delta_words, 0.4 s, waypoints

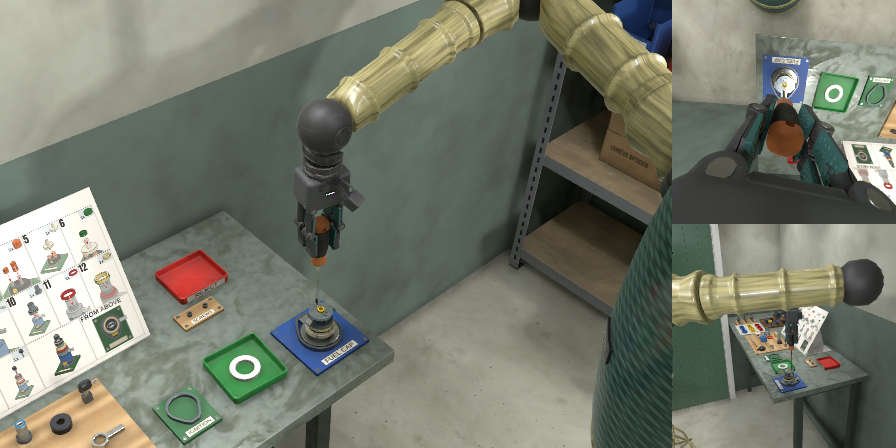R 9 955 1097, -1 100 2, -87 0 -50, 30. Camera 1201, 3 64 76, 100 -4 0

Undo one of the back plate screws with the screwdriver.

R right 1 cw 47 close 9
